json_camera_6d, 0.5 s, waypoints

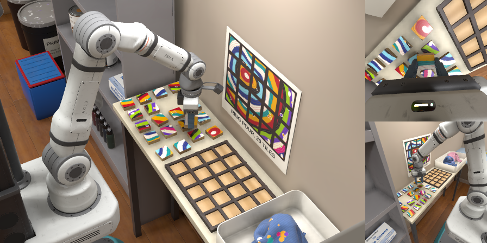R 29 -6 1765, 1 73 69, -5 69 -72, 43. Camera 2057, 0 -74 -68
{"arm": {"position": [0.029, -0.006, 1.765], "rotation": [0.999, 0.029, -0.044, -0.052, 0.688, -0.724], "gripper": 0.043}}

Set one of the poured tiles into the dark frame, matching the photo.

{"arm": {"position": [0.096, 0.078, 1.672], "rotation": [0.855, 0.346, -0.387, -0.519, 0.584, -0.624], "gripper": 0.035}}
